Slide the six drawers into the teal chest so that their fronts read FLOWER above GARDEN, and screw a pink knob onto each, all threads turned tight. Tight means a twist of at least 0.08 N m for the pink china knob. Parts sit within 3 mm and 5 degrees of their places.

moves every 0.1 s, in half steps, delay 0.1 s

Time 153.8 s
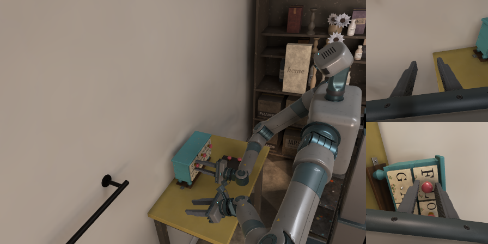C532 R490760547412500548513404523037e594739584 L481741456421543544549500587048e545672352

R502498501456500523481
R502498501411500548500
R501498503378500567500
R501498503365500572500e548548472
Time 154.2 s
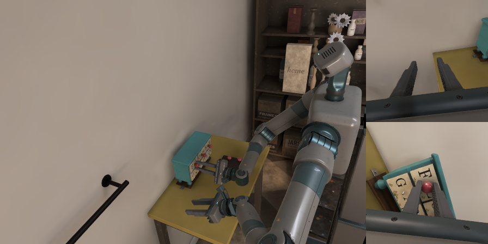C532 R489760547412500548534429562025e599743582 L481741456421543544549500587048e545672352

R501498503361500575492
R501498503359500574500
R501498503359500576500e545542464
R501498503359500576500
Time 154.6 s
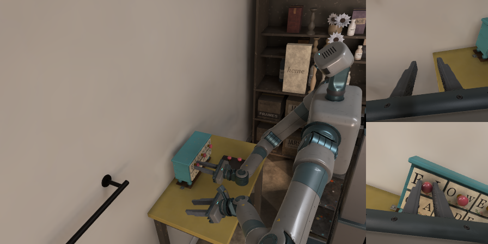C532 R489760547412500548548499588025e607751577 L481741456421543544549500587048e545672352

R501498503357500575500
R501498503357500575500e538532459
R501498503358500574500
R501498503359500574500
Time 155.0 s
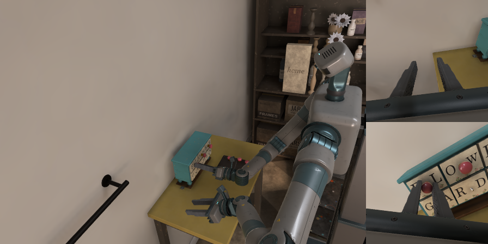C532 R489760547412500548530577556025e613757570 L481741456421543544549500587048e545672353

R501498503359500574500e532526455
R501498503359502576500
R501498503357502575500e525520454
R501498503357500575500
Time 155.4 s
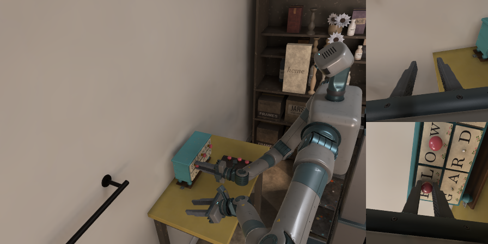C532 R489760547412500548490598483025e619761563 L481741456421543544549500587048e545672353

R501498503358500574500
R501498503365500570500e522514457
R501498503401500552500
R501498503451500525512
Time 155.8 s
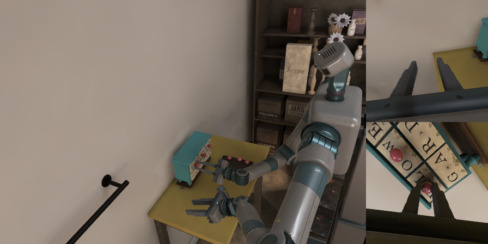C532 R489760547412500548458548423025e623763556 L481741456421543544549500587048e545672353

R502498501520500489500
R504498502578500458500e481490525
R505500498618500438500
R504498500635500430500
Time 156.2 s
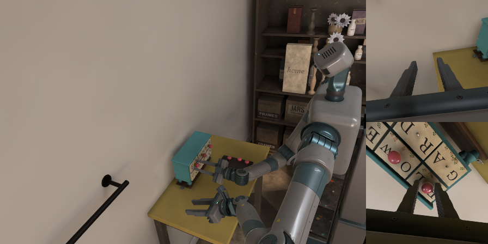C532 R489760547412500548468575442037e622763559 L481741456421543544549500587048e545672353

R504498500641500426500e467480545
R502498501641500424500
R502498501641500424500
R501498503641500424500e461472542
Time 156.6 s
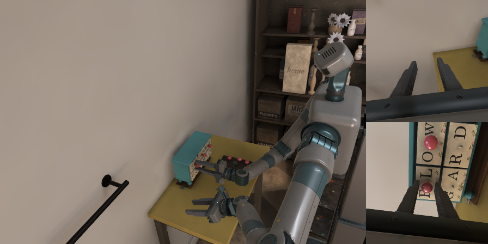C532 R489760547412500548513596523037e617759566 L481741456421543544549500587048e545672353

R504498502641500426500
R504498502641500426500e457466543
R504498502641500424500
R503498503641500424500
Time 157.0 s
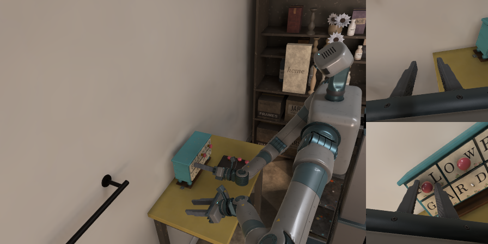C532 R489760547412500548541550576037e611755573 L481741456421543544549500587048e545672352

R502498501641500424500e453460537
R502498501641500426500
R502496501641500426500
R504498502641500424500e447450530
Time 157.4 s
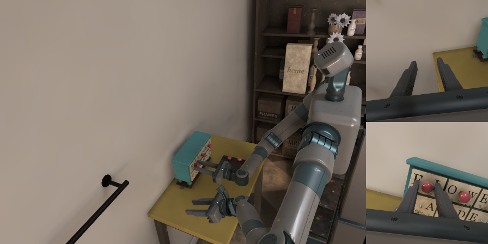C532 R489760547412500548543455578037e604748579 L481741456421543544549500587048e545672352

R504498502641500424500
R504498502635500428500
R501498503597500447500
R501496503547500474481
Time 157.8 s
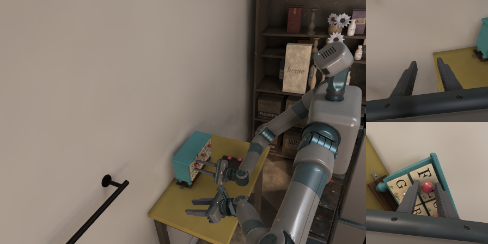C532 R489760547412500548516406529037e596741583 L481741456421543544549500587048e545672352

R502498501478500511500
R502498501422500542500
R502498501384500563500e540542477
R501498503367500571500
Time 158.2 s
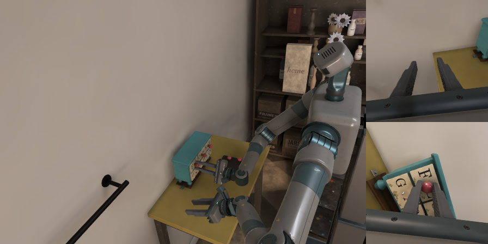C532 R489760547412500548534429562025e599744582 L481741456421543544549500587048e545672352

R501498503362500573492
R501498503359500574500
R501498503359500574500e545542464
R501498503359500574500
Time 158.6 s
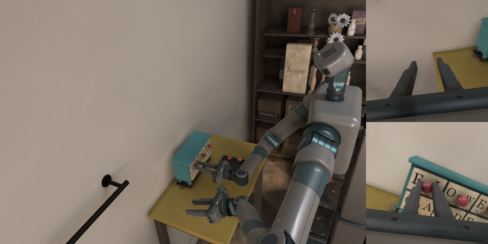C532 R489760547412500548548498588025e607751577 L481741456421543544549500587048e545672352

R501498503359500574500
R501498503359500574500e536532459
R501498503359502574500
R501498503359502574500
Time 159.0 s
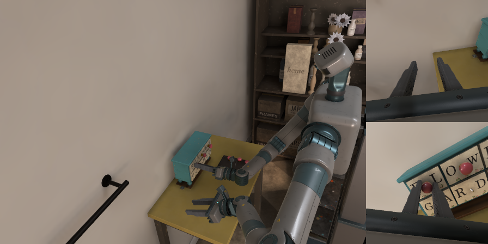C532 R489760547412500548527582550025e613757570 L481741456421543544549500587048e545672352

R501498503359502574500e531524456
R501498503362500573500
R501498503373500567500
R501498503387500560500
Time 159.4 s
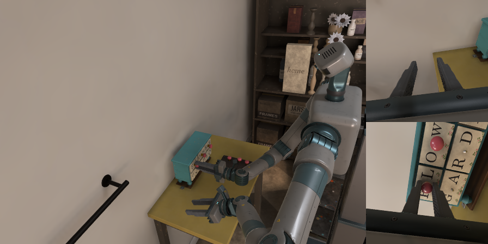C532 R489760547412500548489597480025e619761563 L481741456421543544549500587048e545672353

R501498503396500555500e516510466
R502500501401500552500
R502500501402500551500
R504500502407500548500
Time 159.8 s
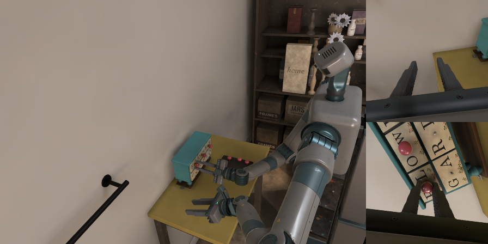C532 R489759547412499548466572439026e622763558 L481741456421543544549500587048e545672353

R504500502432500535500
hold
hold
R503498499494500504500
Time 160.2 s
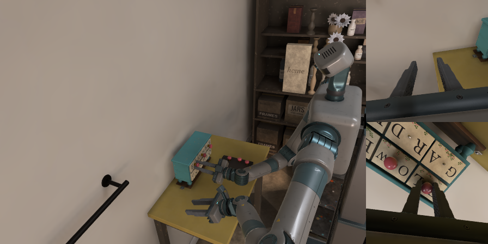C532 R489760547412500548457546422025e624764555 L481741456421543544549500587048e545672353

hold
hold
hold
R503498499497500501517
Re494498504
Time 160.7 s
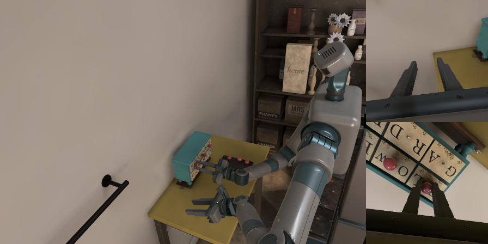C532 R489760547412500548457545422025e624764555 L481741456421543544549500587048e545672353

hold
hold
R511498500
R523498492499498497500
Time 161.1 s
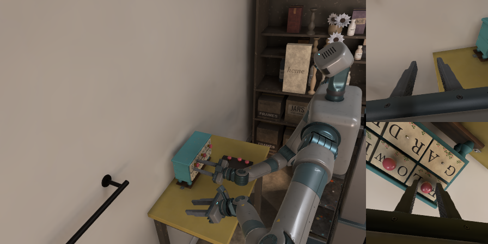C532 R489760547412500548457544421042e623763556 L481741456421543544549500587048e545672353

R542502482500492489506
R564506474506482474500
R578510478517468457500e563512569
R586516485530456443500e554498617
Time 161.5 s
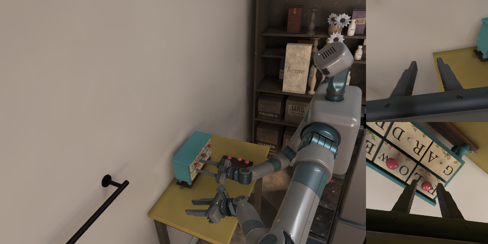C532 R497761544409510541469550420048e631766559 L481741456421543544549500587048e545672353

R582522499543446438500e531476657
R581528509551438434500e508452681
R580532522557436435500e491428691
R582534531562434437500e479410688
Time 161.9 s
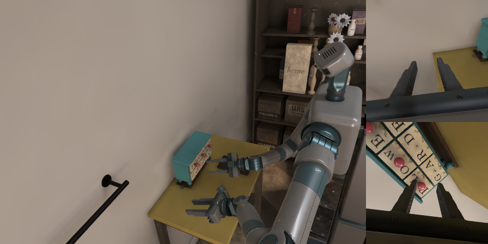C532 R510765544408535518514572432048e635760585 L481741456421543544549500587048e545672353

R587536540564434440500e472394679
R590536550564434440500e468384664
R594536560564434440500
R598538568562434437500
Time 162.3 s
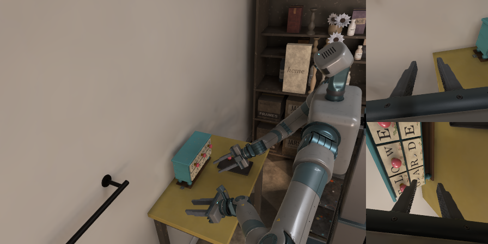C532 R523771551420560504557577473048e632744612 L481741456421543544549500587048e545672352

R603538575561434436500
R608536579558432433500
R617534584551432428500
R623532589544432425500
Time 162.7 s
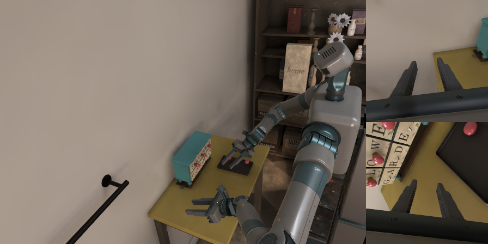C532 R538777560442581502580557516048e627724629 L481741456421543544549500587048e545671352

R629530592534434423500
R632526589521434422500
R618520576511442431500
R591514557501454444500
